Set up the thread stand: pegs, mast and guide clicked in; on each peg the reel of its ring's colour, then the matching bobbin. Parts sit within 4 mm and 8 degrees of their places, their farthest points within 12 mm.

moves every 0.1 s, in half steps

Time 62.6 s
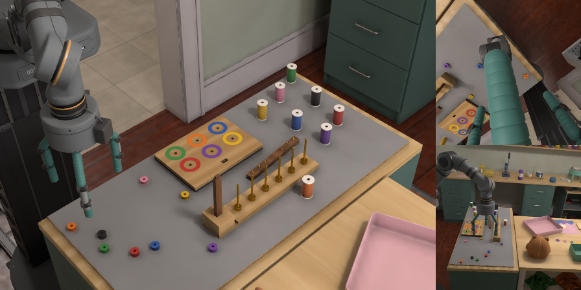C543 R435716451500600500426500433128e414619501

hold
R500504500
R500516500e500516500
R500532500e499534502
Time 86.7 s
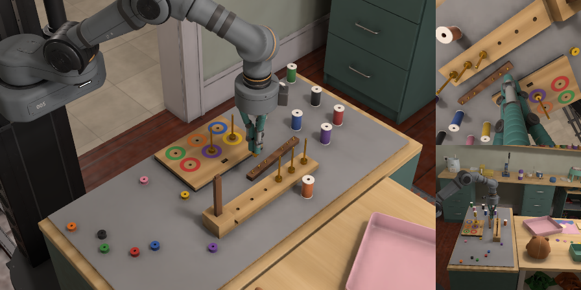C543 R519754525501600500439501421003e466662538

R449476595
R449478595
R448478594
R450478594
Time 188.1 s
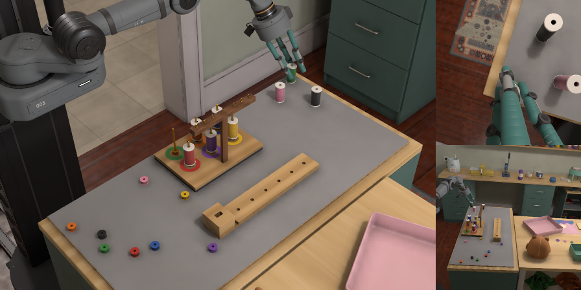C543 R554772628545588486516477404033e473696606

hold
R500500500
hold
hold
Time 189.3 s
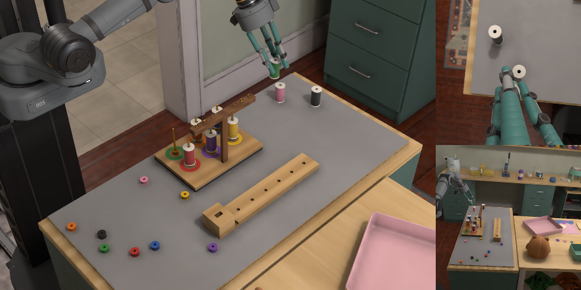C543 R540757613542588478496477403033e463681594

R427470425499532502500
R427474425498532504500
R428476423498532504500
R428476423499532502500
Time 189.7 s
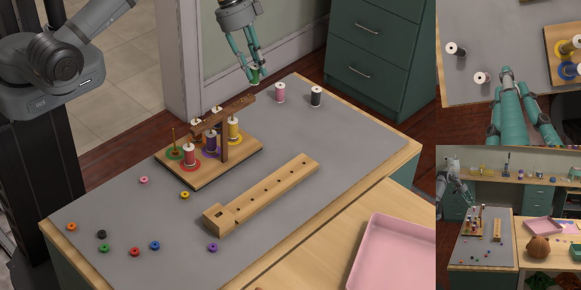C543 R522750594535588468471477407033e453671584

R425476424499530502500
R425474424501530503500
R425476424501532503500
R426478422499532502500e457472457
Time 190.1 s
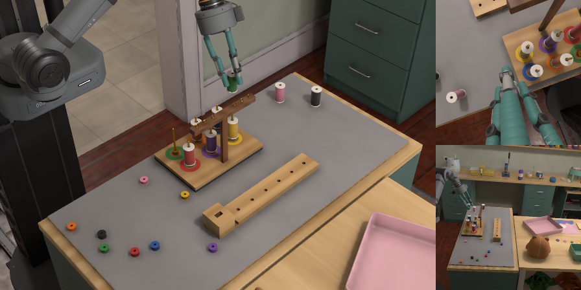C543 R506745578527588462451478416033e443662574

R425480424498532504500
R423482423498532504500
R425488424499532502500
R424492421499532502500
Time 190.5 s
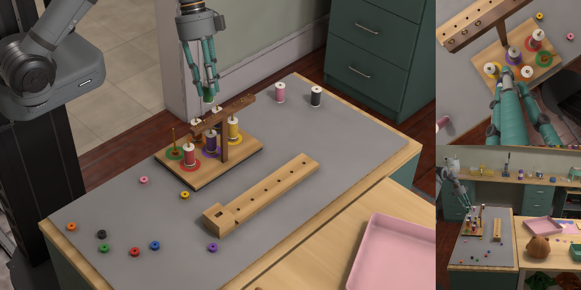C543 R492742564518588457435478427033e433656564

R424492421499532502500
R425492424499532502500
R430492431499530502500
R439494440499526502500
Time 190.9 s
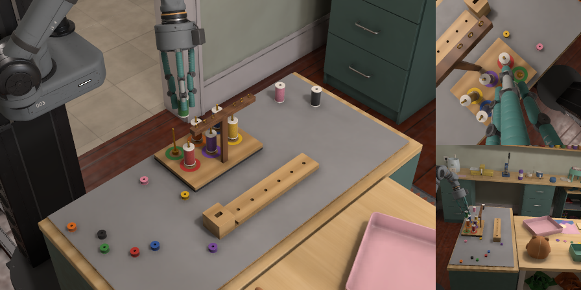C543 R474740546507588453419478446033e423650555

R455496456499520502500
R474498472499512502500
R489500487
hold
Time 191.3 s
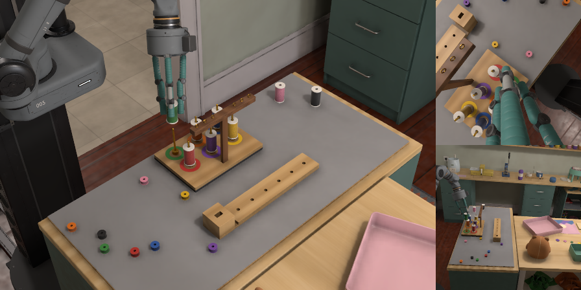C543 R469739540503588453415477452033e420648552

hold
hold
R499510502502500496500
R498520504501500494500
R496528503501500494500
